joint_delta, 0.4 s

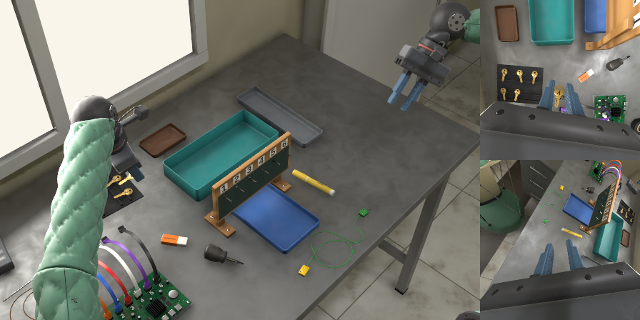R joints 111 51 -94 113 -45 67 -95, 647 -81 244, -19 61 -77, 50 74 46, 26. L joints 122 72 -113 96 113 -83 118, 754 531 179, 12 -29 -95, -99 -10 -9, 21. Torso joints 493. Base. Camera -135 668 1093, 64 -28 -71, -41 -91 -1

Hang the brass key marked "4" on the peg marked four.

R459464518550542301600500 L501570546600585554475479 B500500500
